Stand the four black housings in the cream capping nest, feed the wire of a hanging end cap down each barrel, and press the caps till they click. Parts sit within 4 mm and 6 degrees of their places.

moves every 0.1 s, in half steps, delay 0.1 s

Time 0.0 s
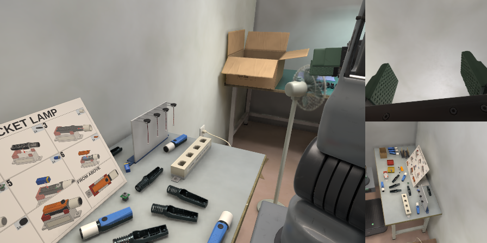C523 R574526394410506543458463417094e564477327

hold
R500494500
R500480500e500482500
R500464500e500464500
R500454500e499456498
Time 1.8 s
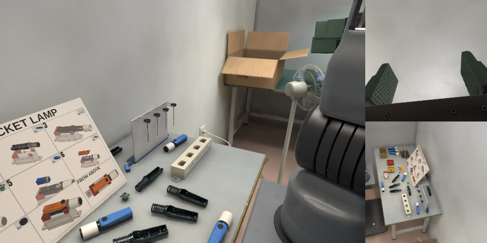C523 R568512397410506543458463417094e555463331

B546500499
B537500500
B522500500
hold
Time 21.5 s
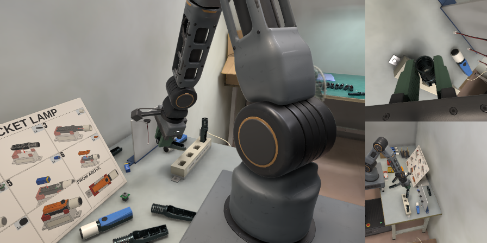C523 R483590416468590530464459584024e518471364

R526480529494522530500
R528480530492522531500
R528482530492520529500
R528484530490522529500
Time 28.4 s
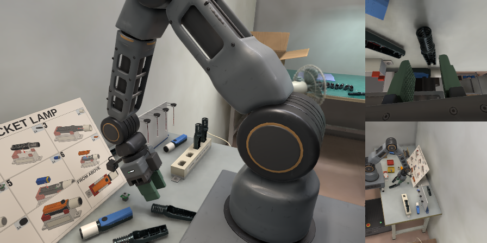C523 R482606373542589484524506597038e491484363

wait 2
R500524500
R500548500500502500500
R500558500
R500552500500500500482
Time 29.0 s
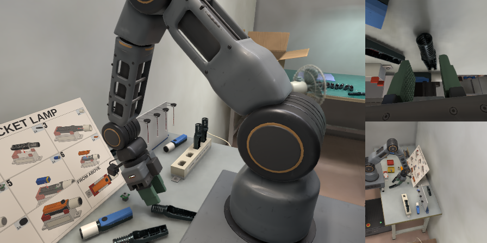C523 R482612374542589483525506597038e487490366

R500538500
R500522500
R501508502
hold
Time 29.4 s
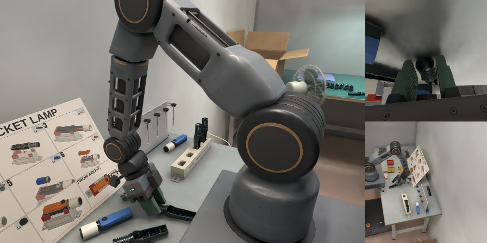C523 R482619373542589483525506597026e484494368

R500500500
hold
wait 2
R500480500
R501456502
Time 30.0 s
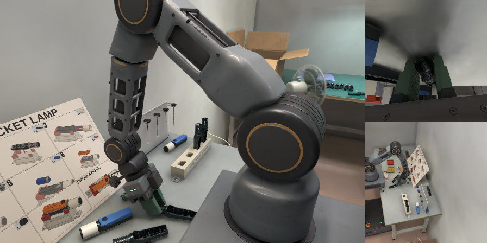C523 R482619373542589483525506597024e484494368

R500436511507500506500
R500428523511500513500
R505438537517500517500
R512454543521500522500
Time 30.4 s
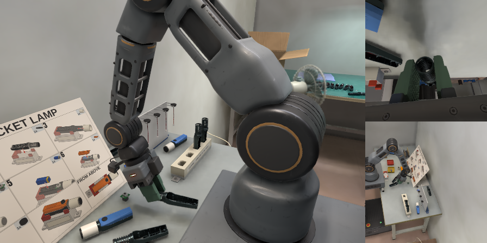C523 R482607376538592487524503597024e492484363

R515464546524500525500
R519468544524500525500
R519472544524500525500
R518474547523500528500
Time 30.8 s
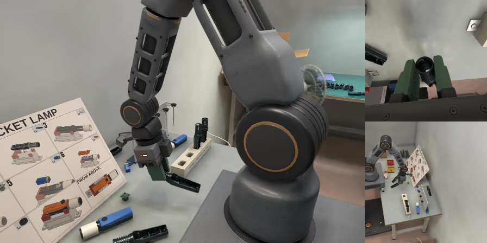C523 R485598387518598505525490596024e507473359

R518474547523500528500
R518474549521500528500
R516474549521500528500
R516476549519502529500
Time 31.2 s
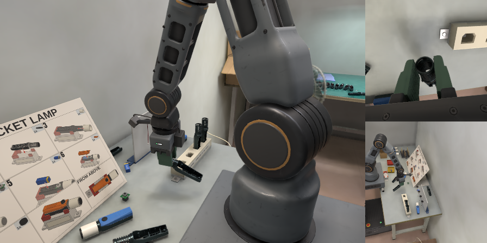C523 R488593397497598521528481594024e518469356

R515476552519502529500
R516476554518500530500
R514474555516500530500
R515472552514500531500
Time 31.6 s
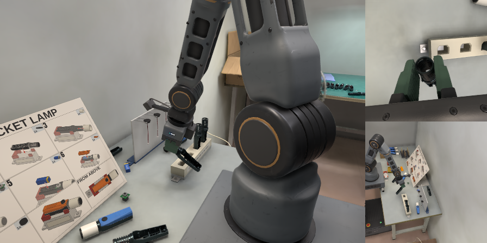C523 R491588408476591533534476591024e524467357

R516474548512500532500
R516476543513500534500
R519480538509500535500
R519484533506498534500
